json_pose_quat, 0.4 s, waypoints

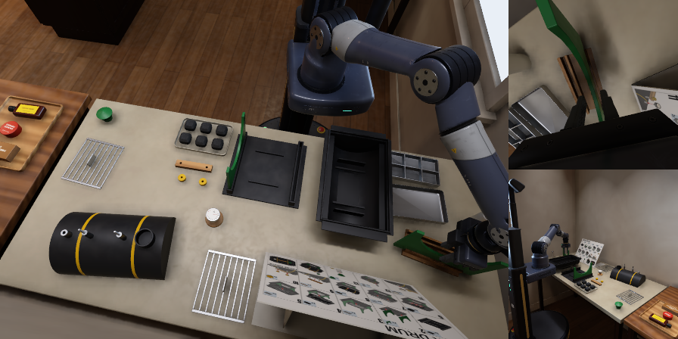R 636 302 851, -1 -1 -100, 93 -36 0, 29. Base. Camera 818 -218 1630, -47 0 -88, -3 100 1
{"arm": {"position": [0.636, 0.302, 0.851], "rotation": [0.001, 0.824, 0.567, -0.005], "gripper": 0.029}, "base": [0.000, 0.000, 0.000]}

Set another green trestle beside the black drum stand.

{"arm": {"position": [0.636, 0.301, 0.813], "rotation": [0.001, 0.824, 0.567, -0.004]}}
